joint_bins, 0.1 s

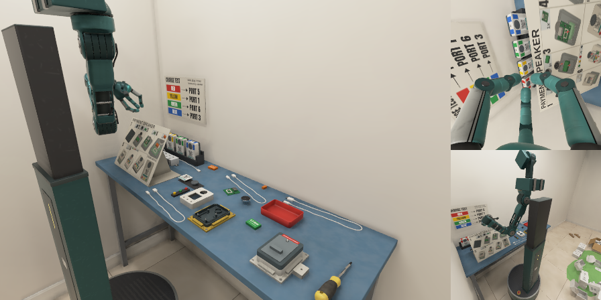R joints -75 19 118 -91 -112 -112, 349 269 1174, 64 -7 -77, -53 68 -51, 19, tips 0 -18 152, 16 9 153, -15 9 153. Torso joints 823. Base. Camera -323 -983 1404, 69 64 -33, 68 -73 0

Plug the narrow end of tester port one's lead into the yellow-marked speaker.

128 128 129 128 128 128 33 128 128 128 128 128 128 128 128 128 128 113 128 121
